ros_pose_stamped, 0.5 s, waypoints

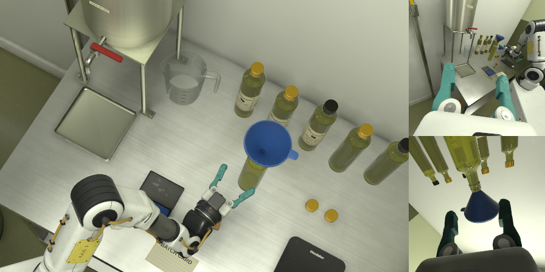R 189 -641 1179, 53 -84 4, 85 53 1, 72. L 452 126 1342, 9 -99 -14, -100 -9 1, 72. Camera -188 -330 2748, 30 -16 -94, -29 -95 7
right_pose: {position: {x: 0.1892, y: -0.6407, z: 1.1793}, orientation: {x: 0.337, y: 0.603, z: -0.346, w: 0.635}}
right_gripper: {position: 0.0720}
left_pose: {position: {x: 0.4522, y: 0.1260, z: 1.3417}, orientation: {x: 0.558, y: -0.508, z: 0.483, w: 0.445}}
left_gripper: {position: 0.0720}

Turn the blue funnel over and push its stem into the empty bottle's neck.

right_pose: {position: {x: 0.1826, y: -0.6314, z: 1.1784}, orientation: {x: 0.336, y: 0.603, z: -0.345, w: 0.636}}
left_pose: {position: {x: 0.4526, y: 0.1254, z: 1.3417}, orientation: {x: 0.558, y: -0.508, z: 0.483, w: 0.445}}
